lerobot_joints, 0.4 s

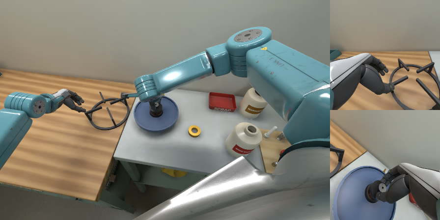R joints 84 31 -109 99 44 -86 122, 506 -201 97, 0 0 -100, 73 -68 0, 28, tips 15 25 124, 24 68 126, 7 68 126. L joints 55 19 -53 67 42 -50 48, 634 87 114, 2 -42 -91, -100 -4 0, 37, tips 15 -21 124, 21 -72 125, 4 -73 125. Torso joints 398. Base. Head -28 52. Camera 107 -35 607, 54 -29 -79, -47 -88 0
{"right_j1.pos": 83.9, "right_j2.pos": 31.4, "right_j3.pos": -108.7, "right_j4.pos": 98.5, "right_j5.pos": 43.8, "right_j6.pos": -85.6, "right_j7.pos": 121.7, "right_grip.pos": 29, "right_thumb_x.pos": 15.2, "right_thumb_y.pos": 24.9, "right_thumb_z.pos": 124.3, "right_index_x.pos": 23.6, "right_index_y.pos": 67.7, "right_index_z.pos": 125.6, "right_middle_x.pos": 6.7, "right_middle_y.pos": 67.8, "right_middle_z.pos": 125.5, "left_j1.pos": 55.3, "left_j2.pos": 19.3, "left_j3.pos": -53.2, "left_j4.pos": 66.8, "left_j5.pos": 41.7, "left_j6.pos": -49.5, "left_j7.pos": 47.8, "left_grip.pos": 38, "left_thumb_x.pos": 15.0, "left_thumb_y.pos": -21.0, "left_thumb_z.pos": 124.2, "left_index_x.pos": 21.0, "left_index_y.pos": -72.3, "left_index_z.pos": 125.5, "left_middle_x.pos": 4.3, "left_middle_y.pos": -72.7, "left_middle_z.pos": 125.1, "t1.pos": 397.7, "forward.pos": 0.0, "left.pos": 0.0, "turn_left.pos": 0.0, "pan.pos": -27.9, "tilt.pos": 52.0}

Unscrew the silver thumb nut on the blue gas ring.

{"right_j1.pos": 77.3, "right_j2.pos": 16.5, "right_j3.pos": -95.9, "right_j4.pos": 69.6, "right_j5.pos": 60.9, "right_j6.pos": -107.6, "right_j7.pos": 150.5, "right_grip.pos": 24, "right_thumb_x.pos": 15.3, "right_thumb_y.pos": 28.0, "right_thumb_z.pos": 124.3, "right_index_x.pos": 23.7, "right_index_y.pos": 66.5, "right_index_z.pos": 124.7, "right_middle_x.pos": 6.7, "right_middle_y.pos": 66.2, "right_middle_z.pos": 124.6, "left_j1.pos": 55.2, "left_j2.pos": 19.3, "left_j3.pos": -53.2, "left_j4.pos": 66.7, "left_j5.pos": 41.7, "left_j6.pos": -49.4, "left_j7.pos": 47.8, "left_grip.pos": 38, "left_thumb_x.pos": 15.2, "left_thumb_y.pos": -20.3, "left_thumb_z.pos": 124.2, "left_index_x.pos": 20.7, "left_index_y.pos": -72.3, "left_index_z.pos": 125.4, "left_middle_x.pos": 4.3, "left_middle_y.pos": -72.8, "left_middle_z.pos": 125.1, "t1.pos": 398.1, "forward.pos": 0.0, "left.pos": 0.1, "turn_left.pos": 0.0, "pan.pos": -27.9, "tilt.pos": 52.0}
